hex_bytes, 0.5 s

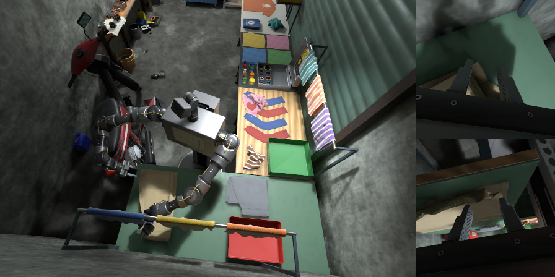R -513 1422 484, 68 73 -4, 6 0 100, 46. L -409 1437 69, -42 77 -48, -75 0 66, 42. Base. Camera 2278, 2 88 48, 100 -2 0

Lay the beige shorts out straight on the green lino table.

5966755F0809A7F8058EE8F68604FA78B70988C88D800800800
